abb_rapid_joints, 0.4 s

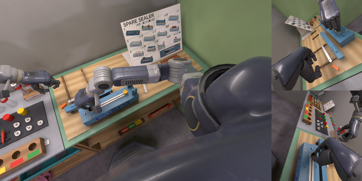R joints 30 54 -92 100 53 -57 3, 406 47 110, 0 0 -100, 39 92 0, 0, tips 15 36 125, 16 58 126, 6 44 75, -10 40 66, -21 39 59. L joints 33 72 -80 48 106 -77 -81, 579 173 135, -1 0 -100, 0 100 0, 8, tips 17 -30 106, 18 -63 107, 7 -43 74, -10 -40 66, -21 -39 59. Torso joints 618. Base. Head -30 60. Camera 90 -33 682, 43 -25 -87, -50 -87 0
T_ROB_R: MoveAbsJ [29.8,54.4,-91.8,99.9,52.6,-57.3,2.7], vmax, fine, tool0;
T_ROB_R: g_MoveTo 0.0;
T_ROB_R: Set_thumb [15.3,35.8,124.5];
T_ROB_R: Set_index [16.1,57.9,125.8];
T_ROB_R: Set_middle [6.4,43.9,74.7];
T_ROB_R: Set_ring [-10.1,39.9,65.7];
T_ROB_R: Set_little [-21.5,38.8,59.4];
T_ROB_L: MoveAbsJ [32.9,71.6,-79.7,48.4,106.3,-77.3,-80.6], vmax, fine, tool0;
T_ROB_L: g_MoveTo 8.3;
T_ROB_L: Set_thumb [17.2,-30.1,106.1];
T_ROB_L: Set_index [17.7,-63.3,107.3];
T_ROB_L: Set_middle [6.6,-43.4,73.6];
T_ROB_L: Set_ring [-9.6,-40.0,65.9];
T_ROB_L: Set_little [-21.0,-39.3,59.2];
Set_torso [618.0];
Set_base [0.0,0.0,0.0];
Set_head [-30.0,59.9];

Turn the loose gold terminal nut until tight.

T_ROB_R: MoveAbsJ [17.8,39.6,-85.2,104.5,9.5,-84.6,57.4], vmax, fine, tool0;
T_ROB_R: g_MoveTo 1.8;
T_ROB_R: Set_thumb [15.5,35.2,125.1];
T_ROB_R: Set_index [15.8,59.1,126.3];
T_ROB_R: Set_middle [6.4,43.9,74.6];
T_ROB_R: Set_ring [-10.3,39.8,66.3];
T_ROB_R: Set_little [-21.0,38.7,59.9];
T_ROB_L: MoveAbsJ [32.8,71.7,-79.7,48.3,106.3,-77.4,-80.7], vmax, fine, tool0;
T_ROB_L: Set_thumb [17.2,-29.9,105.4];
T_ROB_L: Set_index [18.2,-63.3,107.2];
T_ROB_L: Set_middle [6.6,-43.5,73.8];
T_ROB_L: Set_ring [-9.6,-40.0,66.0];
T_ROB_L: Set_little [-20.8,-39.3,59.2];
Set_base [-0.1,-0.2,0.0];
